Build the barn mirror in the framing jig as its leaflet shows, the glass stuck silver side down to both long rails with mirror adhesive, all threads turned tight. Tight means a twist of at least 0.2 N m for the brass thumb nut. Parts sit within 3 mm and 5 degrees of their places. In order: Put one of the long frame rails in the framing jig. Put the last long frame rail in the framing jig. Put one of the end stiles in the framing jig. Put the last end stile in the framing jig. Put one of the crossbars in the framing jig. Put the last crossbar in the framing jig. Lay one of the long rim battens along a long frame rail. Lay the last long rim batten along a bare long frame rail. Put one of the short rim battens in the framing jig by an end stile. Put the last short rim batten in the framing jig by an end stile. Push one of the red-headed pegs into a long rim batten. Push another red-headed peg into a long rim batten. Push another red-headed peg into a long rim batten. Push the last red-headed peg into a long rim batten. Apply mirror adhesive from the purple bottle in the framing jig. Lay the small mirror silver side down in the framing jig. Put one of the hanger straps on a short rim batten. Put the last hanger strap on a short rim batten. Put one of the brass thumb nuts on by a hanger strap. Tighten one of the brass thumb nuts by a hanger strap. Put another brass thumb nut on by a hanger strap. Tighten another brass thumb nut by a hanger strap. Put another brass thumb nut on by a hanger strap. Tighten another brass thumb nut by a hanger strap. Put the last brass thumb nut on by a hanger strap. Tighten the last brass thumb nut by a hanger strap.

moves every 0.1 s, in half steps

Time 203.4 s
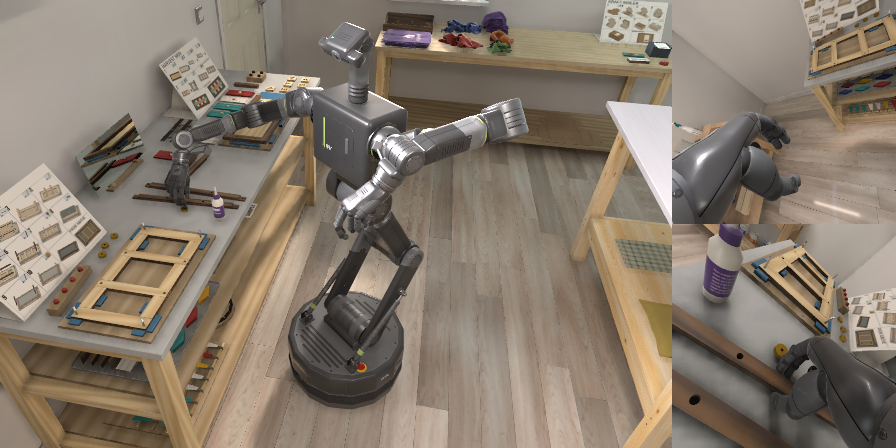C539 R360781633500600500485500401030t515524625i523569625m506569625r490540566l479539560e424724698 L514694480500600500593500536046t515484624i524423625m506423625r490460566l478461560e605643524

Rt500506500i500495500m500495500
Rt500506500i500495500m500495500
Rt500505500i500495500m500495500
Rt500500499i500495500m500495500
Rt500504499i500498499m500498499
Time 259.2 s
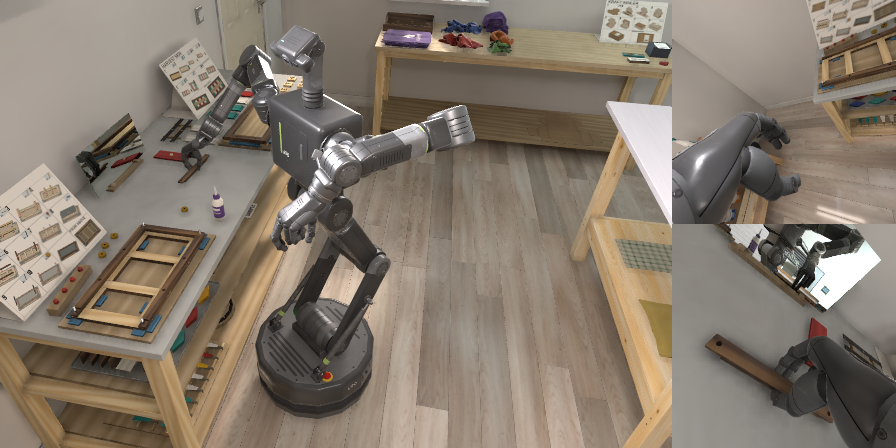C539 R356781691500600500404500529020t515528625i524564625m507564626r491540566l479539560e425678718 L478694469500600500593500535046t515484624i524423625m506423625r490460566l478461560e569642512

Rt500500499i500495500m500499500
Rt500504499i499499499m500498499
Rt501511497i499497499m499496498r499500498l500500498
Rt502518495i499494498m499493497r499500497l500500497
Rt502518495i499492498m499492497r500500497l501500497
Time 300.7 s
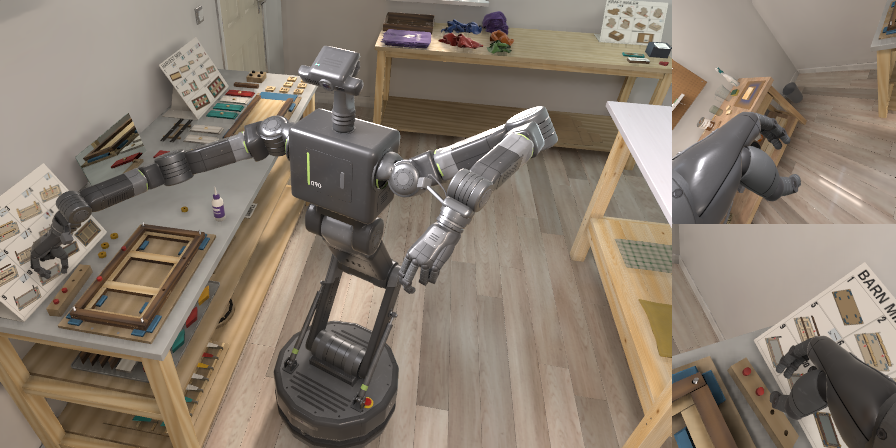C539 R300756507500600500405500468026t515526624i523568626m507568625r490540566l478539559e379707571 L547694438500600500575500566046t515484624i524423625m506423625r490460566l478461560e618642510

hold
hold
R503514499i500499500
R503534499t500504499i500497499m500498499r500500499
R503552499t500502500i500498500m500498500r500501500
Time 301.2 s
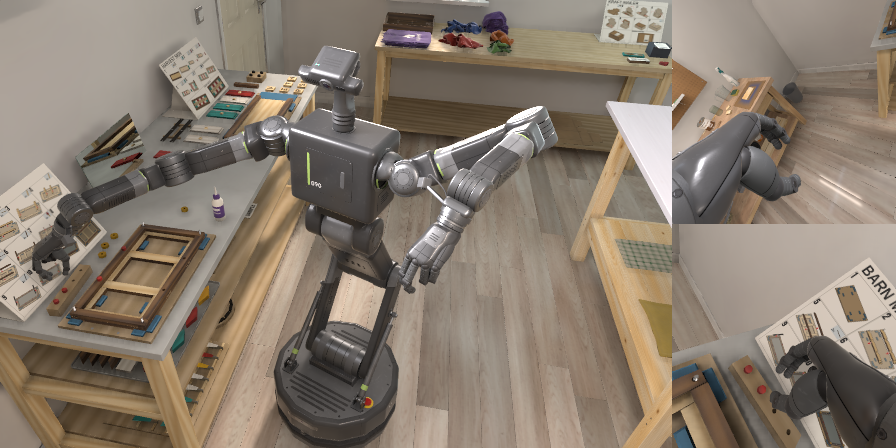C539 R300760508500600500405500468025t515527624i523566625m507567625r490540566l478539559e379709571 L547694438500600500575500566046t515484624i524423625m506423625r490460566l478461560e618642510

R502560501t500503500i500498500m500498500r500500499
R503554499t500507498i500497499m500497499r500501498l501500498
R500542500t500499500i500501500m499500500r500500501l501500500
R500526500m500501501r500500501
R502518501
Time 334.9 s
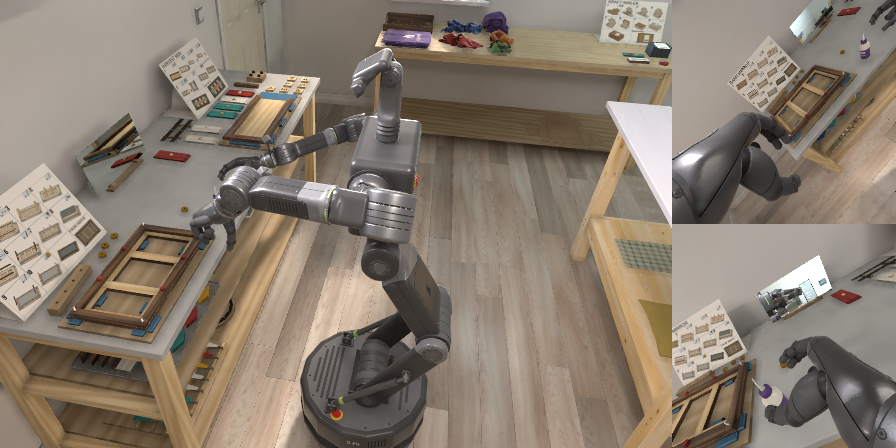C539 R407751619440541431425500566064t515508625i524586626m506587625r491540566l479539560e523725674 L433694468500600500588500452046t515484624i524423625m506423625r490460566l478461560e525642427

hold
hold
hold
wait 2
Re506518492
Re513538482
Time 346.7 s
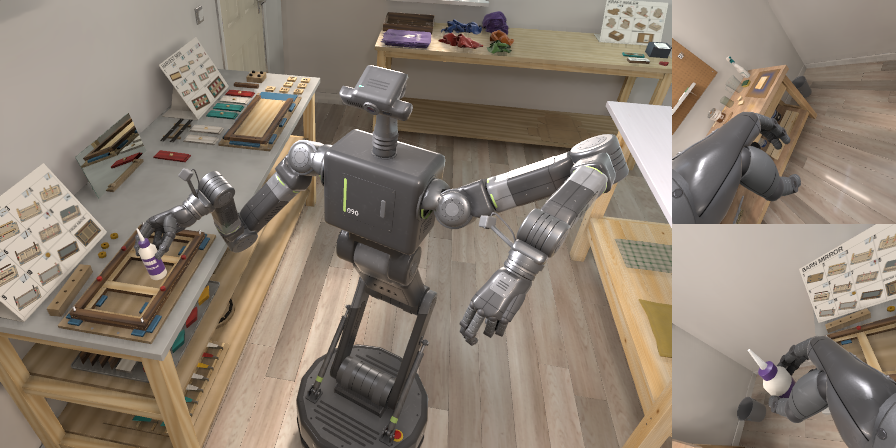C539 R391703467479540411407518530034t514521624i523569626m506570625r490543556l478542551e427747542 L572694404499600500576500565046t515484624i524423625m506423625r490460566l478461560e643642476

hold
hold
hold
R500500500e505506494 L500500500
R500510500e521526472 L498510499e487490509
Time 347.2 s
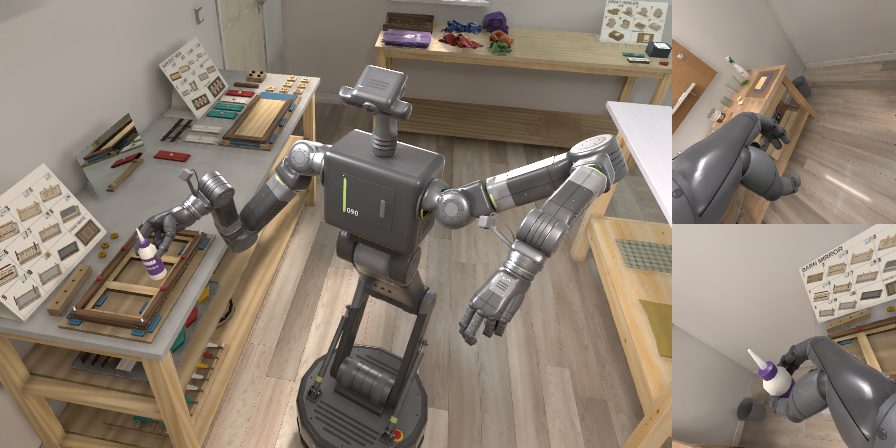C539 R391703467479540411407518531034t514521624i523569626m506570625r490543556l478542551e428748541 L572695404499600500576500565046t515484624i524423625m506423625r490460566l478461560e643643476

R498526499e537548453 L498526499e475488515
R498544499e547564447 L497542501e470496517
R497554501e552570449 L497552501e467504514
R498554499e548564454 L498552499e469510510
R498544499e532552460 L500544500e474516508
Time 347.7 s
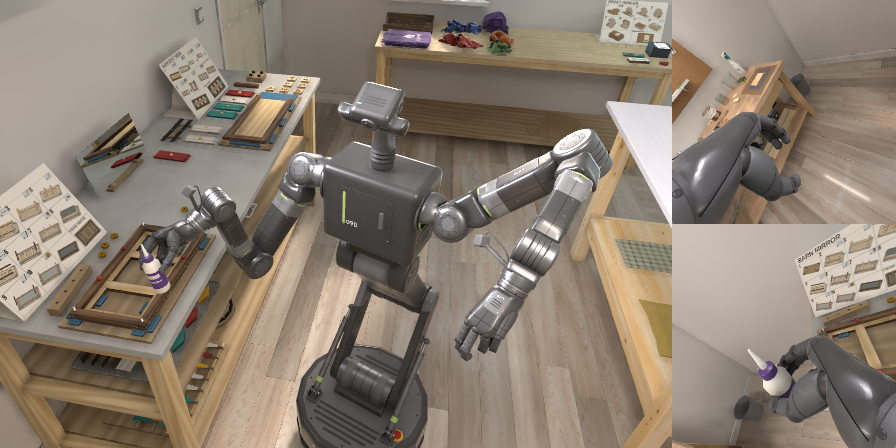C539 R391716467479540411406518530034t514521624i523569626m506570625r490543556l478542551e439763529 L572707404500600500576500565046t515484624i524423625m506423625r490460566l478461560e635642480

R498538499e525546461 L498538499e478520510
R497542501e528548458 L497542501e474520508
R498540499e533546451 L497540501e469516510
R500532500e529536443 L499530502e467516514
R499514502e524518443 L500514500e471506515
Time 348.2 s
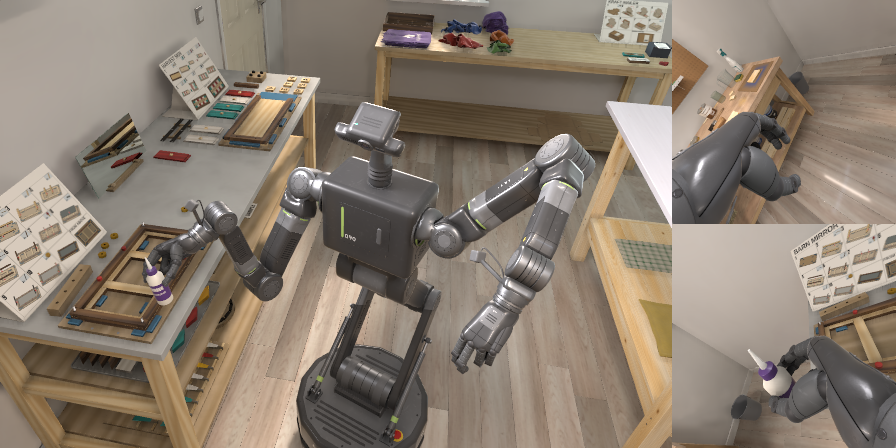C539 R391725467479540411406518530034t514521624i523569626m506570625r490543556l478542551e447775517 L572716404500600500576500565046t515484624i524423625m506423625r490460566l478461560e628647483

Re518504462 L500502500e481498509
hold
hold
hold
R489506515499508497500e491508520
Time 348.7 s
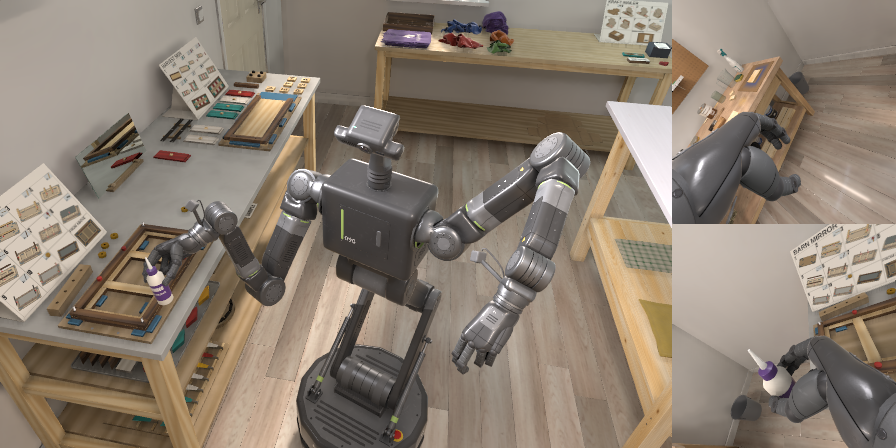C539 R391725468479540411407518531034t514521624i523569626m506570625r490543556l478542551e449776513 L572717404500600500576500565046t515484624i524423625m506423625r490460566l478461560e625646484

R474514532497516497500e480514544
R460524554495526496500e467520573
R449530567496532494500e472520575
R444532573496536494500e490516555
R444530573494536493500e506514531
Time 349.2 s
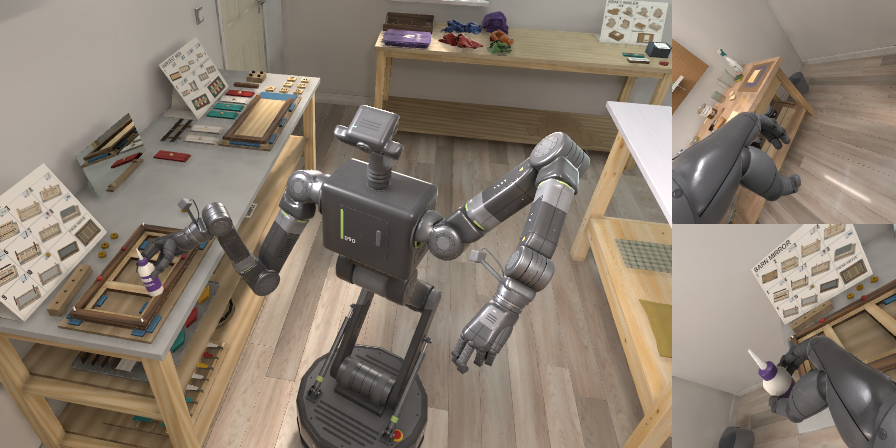C539 R378732484457538418419524554034t514521624i523569626m506570625r490543556l478542551e444780527 L572717404500600500576500565046t515484624i524423625m506423625r490460566l478461560e626646484

R445532572494538493500e508512521
R445532572494538493500e508510517
R443532571494538493500e504506515 L498498499
R443532571494536493500
R442530573494538493500
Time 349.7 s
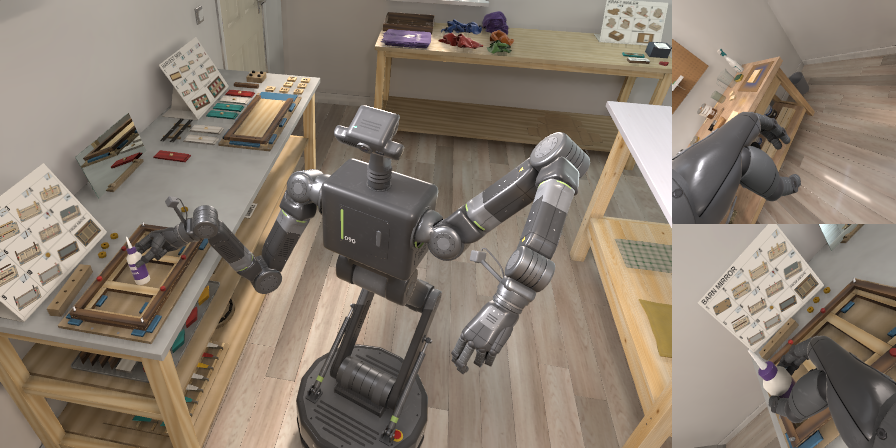C539 R363741504435538434443532575034t514521624i523569626m506570625r490543556l478542551e445782532 L572717404500600500576500565046t515484624i524423625m506423625r490460566l478461560e626646484

R446530570496536494500
R455524554496530494500
R468518540498522495500e493498506
R484508521499512497500
hold
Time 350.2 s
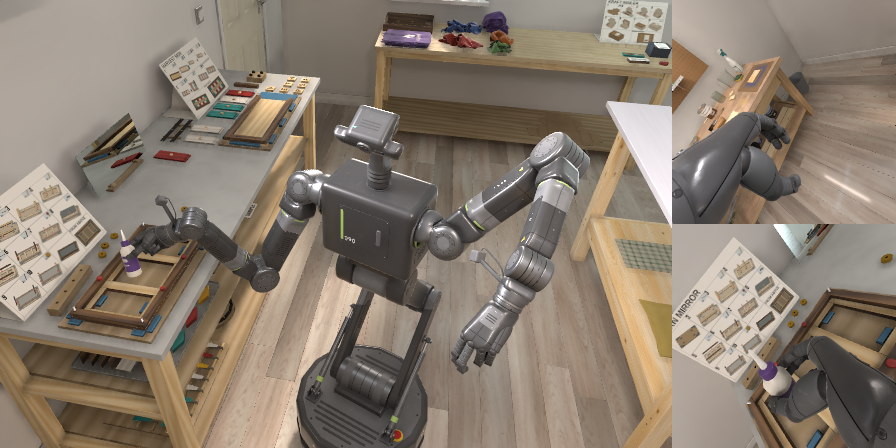C539 R354745515425539447460536584034t514521624i523569626m506570625r490543556l478542551e444782533 L572717404500600500576500565046t515484624i524423625m506423625r490460566l478461560e625646484

R498500499500502500500
hold
hold
hold
hold
R503496495495502496500
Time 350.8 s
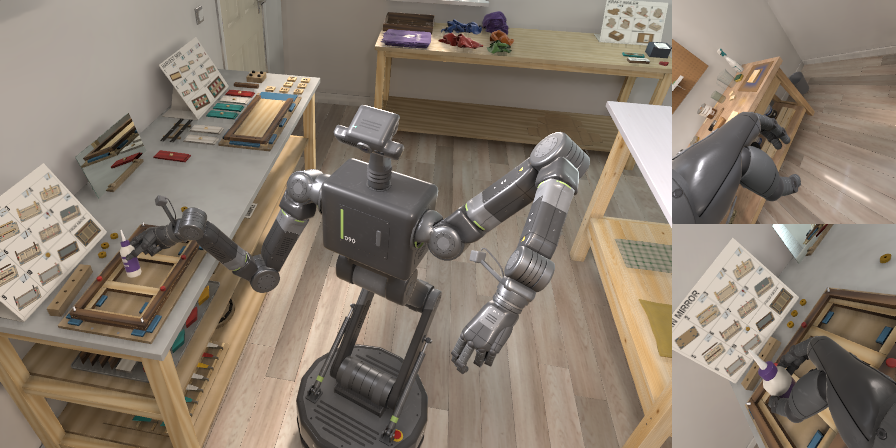C539 R354746515424539448461536584034t514521624i523569626m506570625r490543556l478542551e444782533 L572717404500600500576500565046t515484624i524423625m506423625r490460566l478461560e625646484

R505496489487504490500
R507494481480506482500
R508494477475508478500
R509492476474510475500
R509494476472510474500
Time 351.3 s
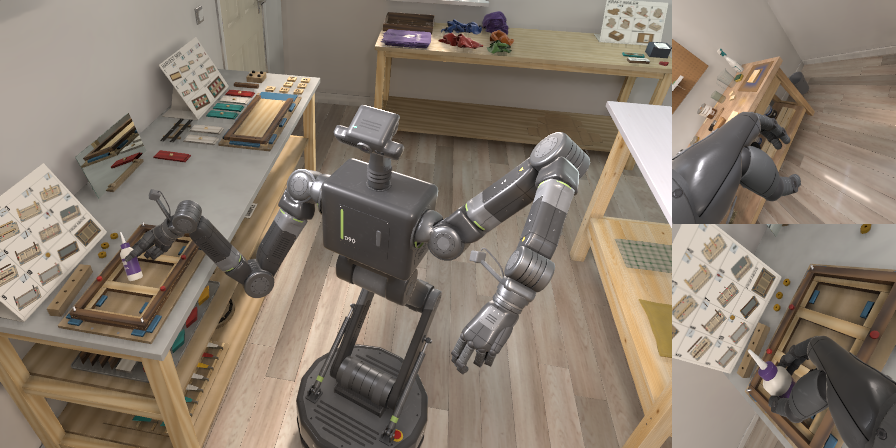C539 R356744510428542445475559577034t514521624i523569626m506570625r490543556l478542551e441776521 L572717404500600500576500565046t515484624i524423625m506423625r490460566l478461560e625646484

R509494476472510474500e482464452
R509494476474512475500e484464458
R509492476474512475500
R509492476472510474500
R508494477471510476500e507444428
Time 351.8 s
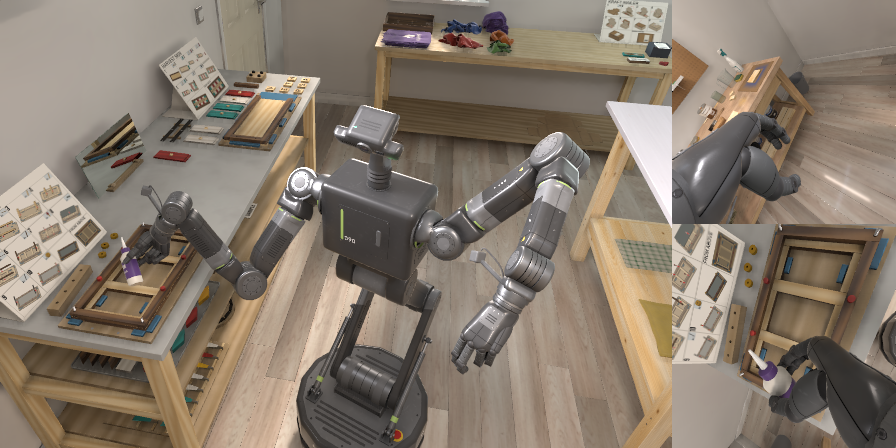C539 R359743504432543441498579561034t514521624i523569626m506570625r490543556l478542551e438766509 L572717404500600500576500565046t515484624i524423625m506423625r490460566l478461560e625646484

R508494477471510476500e519430412
R511494476474510475500e520420414
R510496478475510473500e515420430
R507498479475510473500e509420442
R505498480475512473500e506422454
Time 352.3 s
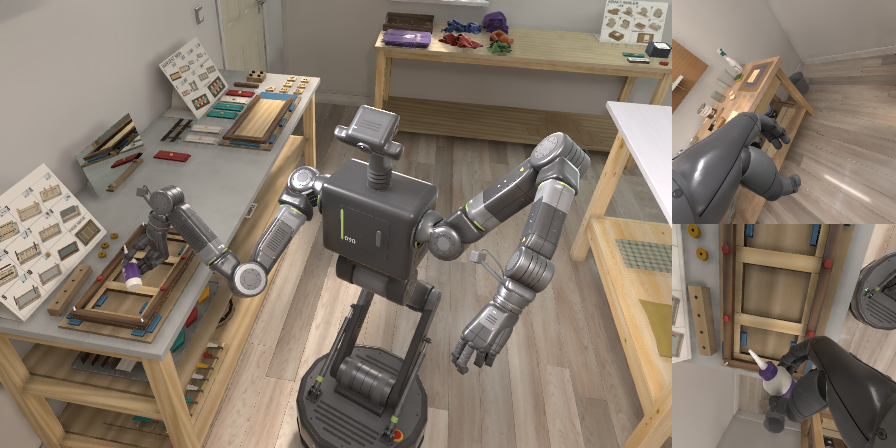C539 R361742497436544437523589539034t514521624i523569626m506570625r490543556l478542551e442746489 L572717404500600500576500565046t515484624i524423625m506423625r490460566l478461560e625646484

R505500480475512473500e504424462
R504500482475512473500e500426471
R504502482475512473500t501518496i500490497e497432479
R501502483476512471500e493434486
R500506485476512471500e491438491
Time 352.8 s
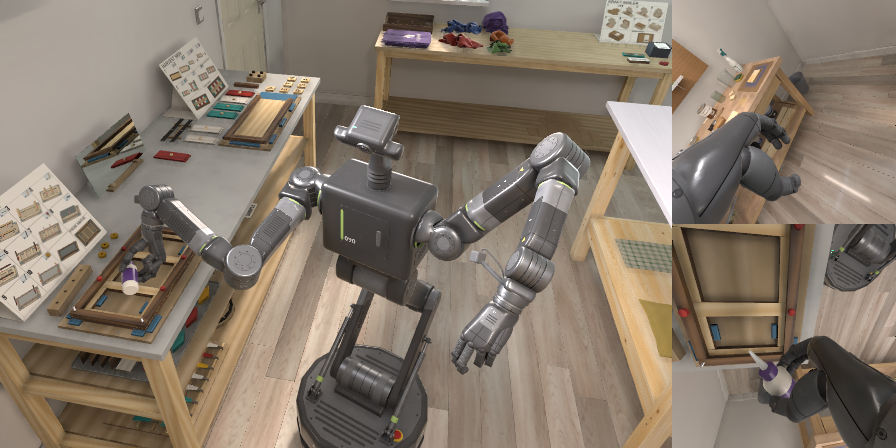C539 R362743493440544434546587517034t514521624i524569625m506570625r490543556l478542551e442728482 L572717404500600500576500565046t515484624i524423625m506423625r490460566l478461560e625646484

R500506487476512471500e489438495
R500508487478512472500e487446500
R500506487478512472500e485448504
R499508488478512470500e481452509
R496510489478510470500e479454512
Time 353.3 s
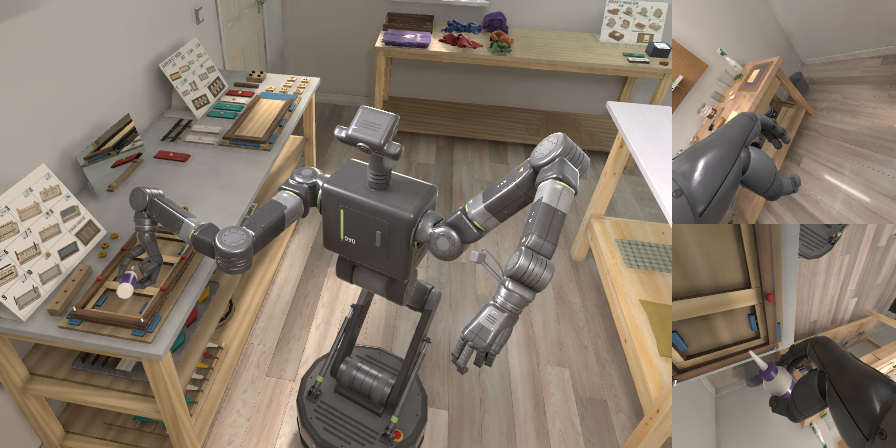C539 R362746488444545430569571491034t514521624i524569625m506570625r490543556l478542551e438713482 L572717404500600500576500565046t515484624i524423625m506423625r490460566l478461560e625646484

R496510489478510470500e474446519
R495512491478512470500e475440521
R495514491478512470500t503518496e472440527
R495514491478512470500e467446533
R495512491479512468500e466446540 Le502502501
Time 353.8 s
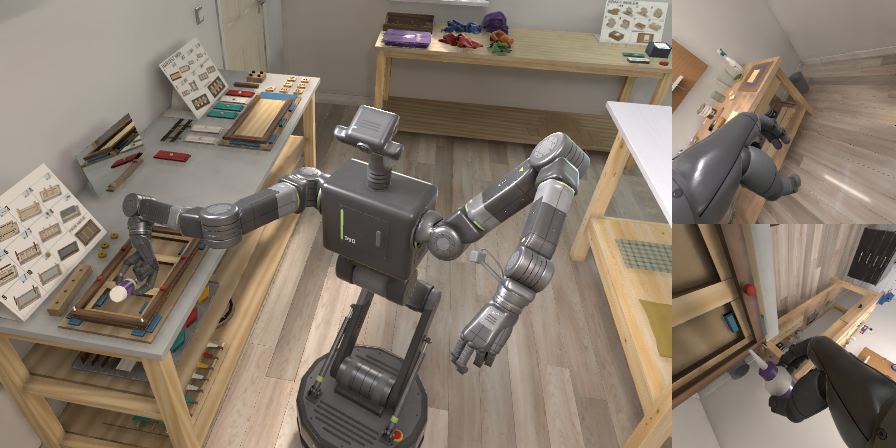C539 R361749485449545427582549473034t515521624i524569625m506570625r490543556l478542551e430698489 L572717404500600500576500565046t515484624i524423625m506423625r490460566l478461560e626646484

R495514491479510468500e463448547
R495512491478510470500e461456550
R495514491480512471500e463464551
R496514489480512471500e464468554
R496512489480510471500e463484551
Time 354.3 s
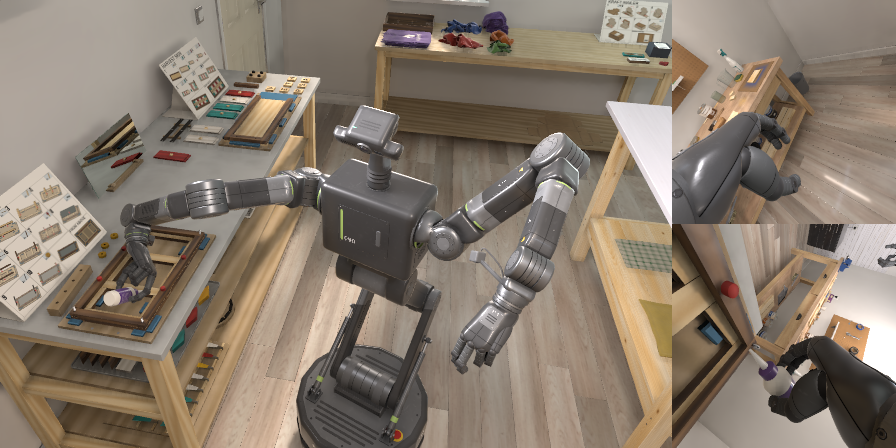C539 R360754482454544423588515456034t515521624i524569625m506570625r490543556l478542551e421688502 L571717404500600500576500565046t515484624i524423625m506423625r490460566l478461560e626647484

R497510492483508475500
R498508495489506482500
R499502497493504490500
hold
hold
hold
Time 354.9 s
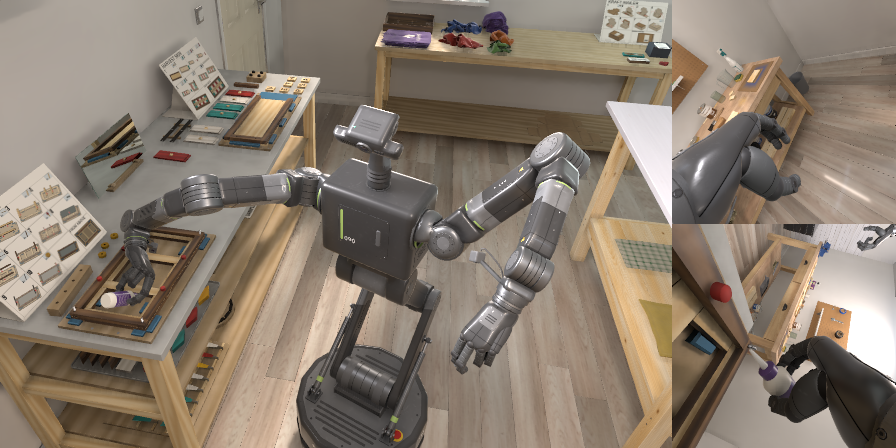C539 R360755481456544422588502452034t515521624i524569625m506570625r490543556l478542551e416688507 L571717404500600500576500565046t515484624i524423625m506423625r490460566l478461560e626646484

hold
hold
R502498501
hold
R503498499
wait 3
R500508500
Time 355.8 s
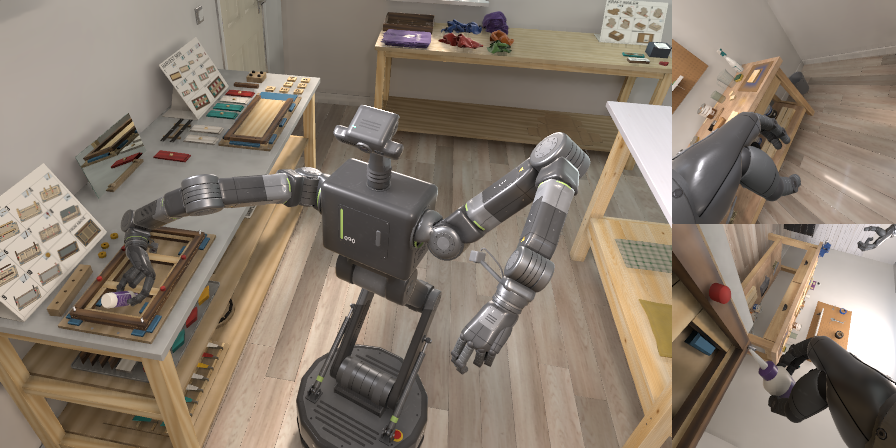C539 R360755481456544422588502452034t515521624i524569625m506570625r490543556l478542551e417688507 L571717404500600500576500565046t515484624i524423625m506423625r490460566l478461560e626646484

R499520502
R499534502
R498542499
R500536500
R500522504
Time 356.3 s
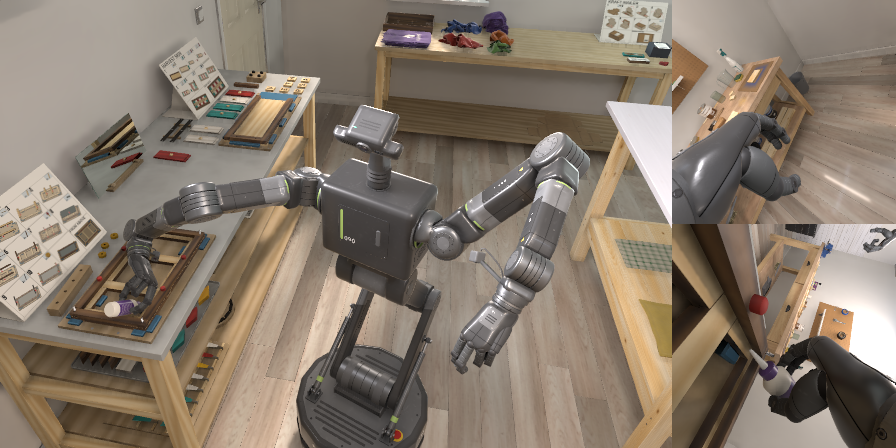C539 R360764481456544422588502452034t515521624i524569625m506570625r490543556l478542551e415694507 L571717404500600500576500565046t515484624i524423625m506423625r490460566l478461560e626646484

R503512512
R505506522
R507502532
R507500536
R507500536
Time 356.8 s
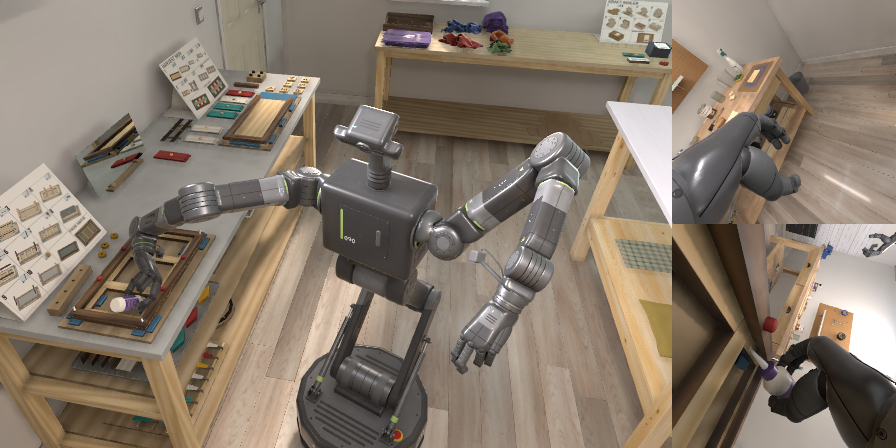C539 R361766488456544422588502452034t515521624i524569625m506570625r490543556l478542551e413696509 L571717404500600500576500565046t515484624i524423625m506423625r490460566l478461560e626646484

R507498536
R507498536e489488524
R507498536e488478532
R507498536e488482530
R507496536e488484530
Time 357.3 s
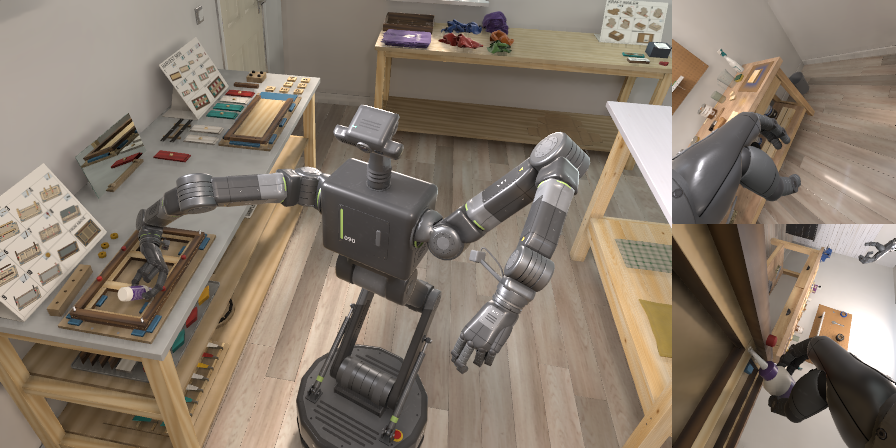C539 R363766498456544422588502452034t515521624i524569625m506570625r490543556l478542551e410693515 L571717404500600500576500565046t515484624i524423625m506423625r490460566l478461560e626646484

R507500536e488488532
R508498535e488490530
R508498535e489486534
R507498536e490484537
R507498536e491488533
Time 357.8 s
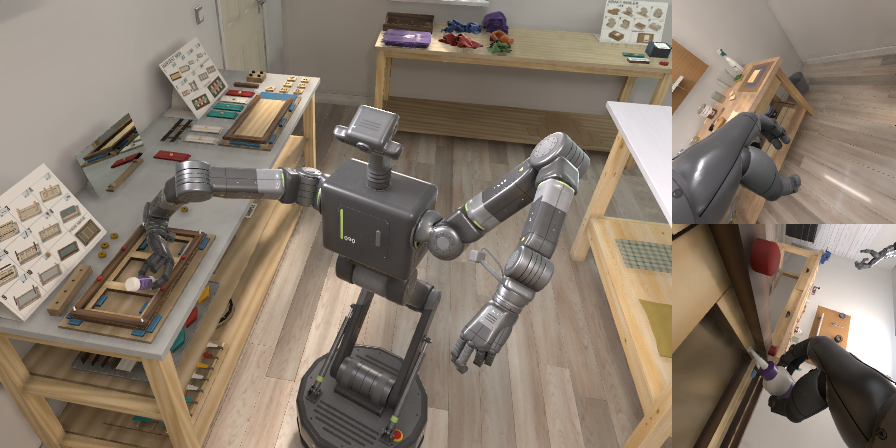C539 R365766507456543422588502452034t515521624i524569625m506570625r490543556l478542551e408689524 L571717404500600500576500565046t515484624i524423625m506423625r490460566l478461560e626646484

R509500537e491490533
R507498536e491488540
R508498535e493488534
R508498535e493492534
R507496532e493490539
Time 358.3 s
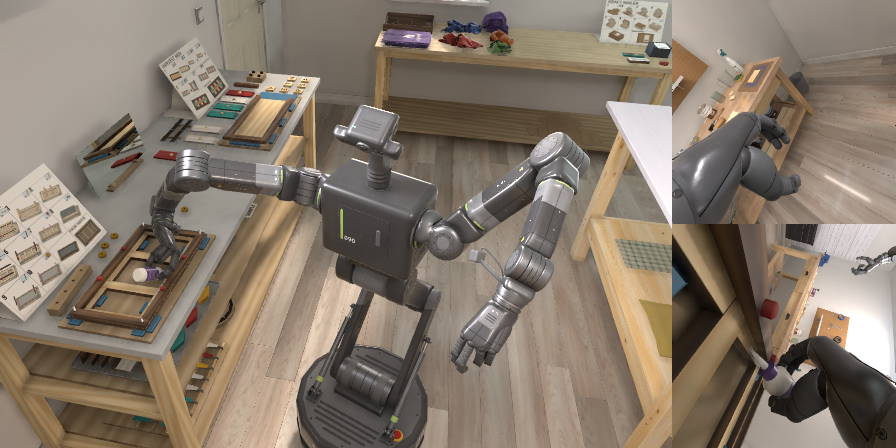C539 R367766517456543421588502452034t515521624i524569625m506570625r490543556l478542551e406686533 L571717404500600500576500565046t515484624i524423625m506423625r490460566l478461560e626646484

R504498520e496492529
R501498507
hold
hold
hold
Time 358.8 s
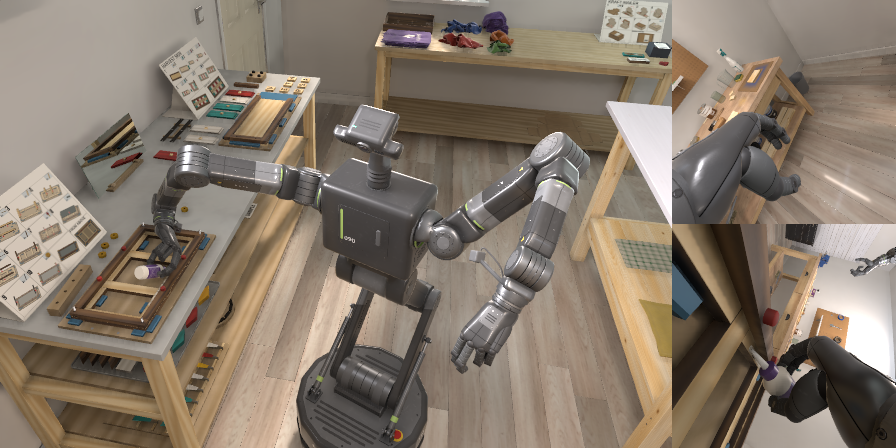C539 R367766519456544422588502452034t515521624i524569625m506570625r490543556l478542551e405685536 L571717404500600500576500565046t515484624i524423625m506423625r490460566l478461560e626646484

hold
R502498496
hold
hold
hold
R502498514
